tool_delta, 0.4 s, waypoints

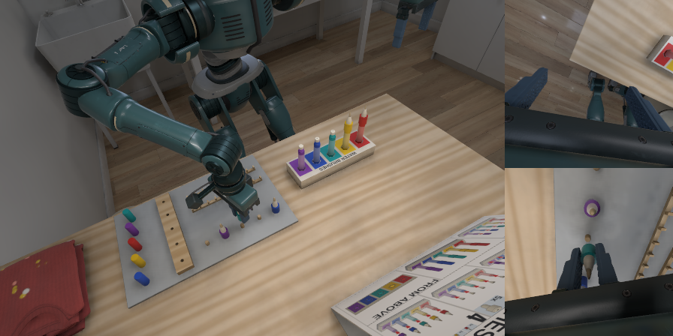R -110 578 358, -1 100 0, -71 0 70, 20. L 373 396 767, 0 100 0, -78 0 -62, 110. Base. Camera 640, -11 75 65, 99 14 0

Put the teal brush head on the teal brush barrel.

R425489446500499465490 L500500500 B500500500
